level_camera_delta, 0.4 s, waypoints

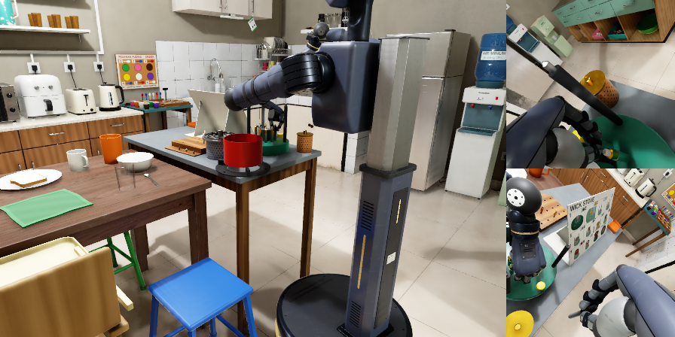R 240 95 1688, 12 99 -8, -83 14 54, 1, tips 15 39 124, 24 53 125, 8 58 125, -10 43 56, -22 42 51. L 108 328 1592, -2 100 -1, -95 -2 -32, 5, tips 15 -37 125, 24 -56 126, 7 -57 126, -10 -40 66, -21 -39 60. Base. Camera 1248, 0 32 95, 100 0 0

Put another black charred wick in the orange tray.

R500500500500500500499t503519492i498492497m498487493r500500500l500500500 L500497500500500500495t502485494i498507497m499509495r500500495l501500497 B500500500
